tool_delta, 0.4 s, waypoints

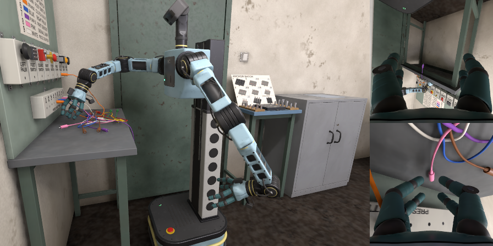R -563 219 1014, -30 84 -44, 83 0 -56, 26, tips 19 -21 131, 19 21 131, -19 21 131, -19 -21 131. L 150 497 805, -83 39 41, -39 12 -91, 112, tips 19 66 131, 19 -66 131, -19 -66 131, -19 66 131. Base. Camera 1101, 1 24 97, 100 -2 0

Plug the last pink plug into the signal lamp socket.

R496500512500490499501t499499500i500501500m500500500r500500500 L500500500t500500500r500500500 B500500500
